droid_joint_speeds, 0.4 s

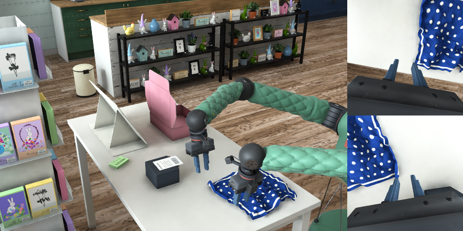R joints 113 20 -106 62 -59 87 -56, 967 -65 101, -2 19 -98, 100 9 0, 30. L joints 119 31 -115 72 -55 82 -50, 937 179 101, 2 -20 -98, -100 -8 0, 35. Torso joints 330. Base. Camera 1584 1092 954, -36 -83 -42, -91 40 -2

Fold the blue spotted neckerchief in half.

[0.04, 0.01, -0.22, 0.39, -0.24, -0.06, 0.27, 0.68, 0.09, 0.03, -0.24, 0.44, -0.24, -0.06, 0.29, 0.67, 0.001, 0.000, 0.000, 0.000]
